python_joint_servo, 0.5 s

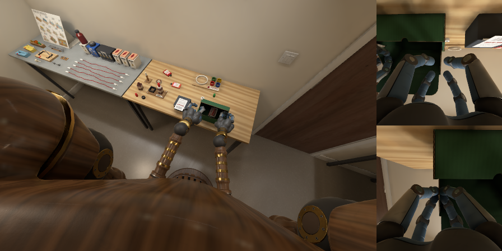R joints 13 -18 -27 106 -52 -28 1, 645 -135 123, 93 -12 -34, 33 68 66, 6, tips 0 -13 178, 11 1 179, 0 13 178, -11 0 178. L joints 8 -21 -20 119 -4 -37 -47, 612 86 158, 86 -18 -47, -20 74 -64, 39, tips 0 29 179, 29 0 178, 0 -30 179, -29 0 179. Torso joints 570. Base. Camera 92 17 944, 43 12 -90, 27 -96 0
right.servo_j([0.232, -0.322, -0.476, 1.858, -0.901, -0.489, 0.023])
right.gripper.move(0.006)
right.move_thumb(0.000, -0.013, 0.178)
right.move_index(0.011, 0.001, 0.179)
right.move_middle(0.000, 0.013, 0.178)
right.move_ring(-0.011, 0.000, 0.178)
left.servo_j([0.145, -0.365, -0.350, 2.076, -0.067, -0.648, -0.822])
left.gripper.move(0.039)
left.move_thumb(0.000, 0.029, 0.179)
left.move_index(0.029, 0.000, 0.178)
left.move_middle(0.000, -0.030, 0.179)
left.move_ring(-0.029, 0.000, 0.179)
torso.move(0.570)
base.move(0.000, 0.000, 0.000)

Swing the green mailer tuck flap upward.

right.servo_j([0.232, -0.320, -0.476, 1.856, -0.901, -0.491, 0.021])
right.gripper.move(0.000)
right.move_thumb(0.000, -0.005, 0.174)
right.move_index(-0.005, -0.007, 0.169)
right.move_middle(0.000, 0.002, 0.172)
right.move_ring(0.005, 0.008, 0.168)
left.servo_j([0.133, -0.245, -0.596, 2.273, -0.334, -1.198, -0.589])
left.move_middle(0.000, -0.029, 0.179)
left.move_ring(-0.030, 0.000, 0.179)
